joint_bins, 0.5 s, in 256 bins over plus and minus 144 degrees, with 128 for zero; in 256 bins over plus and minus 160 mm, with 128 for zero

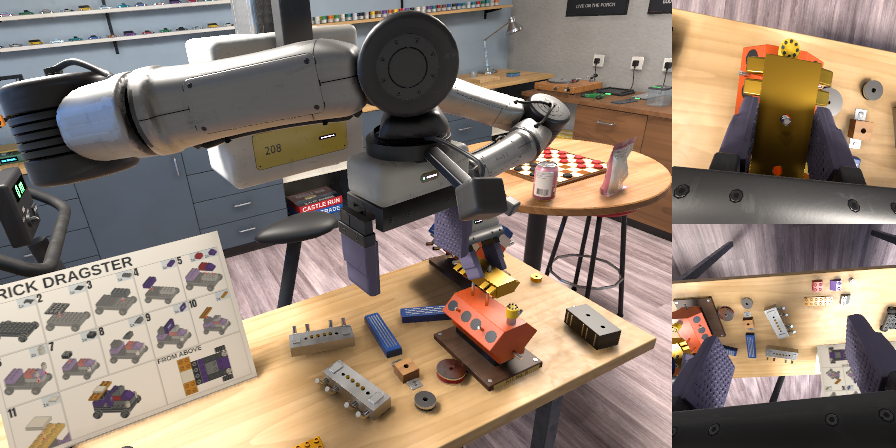R joints 100 28 -89 79 -82 97 -128, 603 -148 432, 0 0 -100, 0 -100 0, 94. L joints 58 55 -91 138 23 -79 82, 402 195 190, 57 -6 -82, -12 -99 -1, 41. Torso joints 574. Base. Camera 889 -380 645, -79 43 -43, 51 85 -8

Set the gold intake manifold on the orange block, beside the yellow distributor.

128 128 128 128 128 128 128 255 127 128 128 127 126 129 128 86 128 128 128 128
